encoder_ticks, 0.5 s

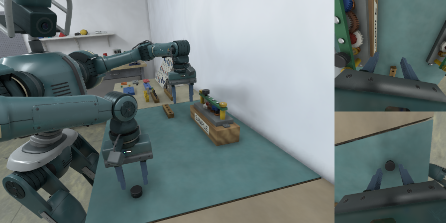R joints 106 56 -114 114 -86 77 -56, 418 -244 45, 0 0 -100, -93 -37 0, 46. L joints 101 33 -95 85 -81 92 -22, 515 156 131, -1 0 -100, -96 -28 1, 60. Torso joints 348. Base. Camera 593 -595 384, -18 91 -37, 98 16 -8
3259,2680,753,3340,1074,2924,1407,46,3198,2422,973,3018,1131,3100,1801,60,348,0,0,2048

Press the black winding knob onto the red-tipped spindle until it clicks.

3259,2680,753,3340,1074,2925,1407,46,3195,2426,968,3006,1126,3096,1849,60,348,0,0,2048
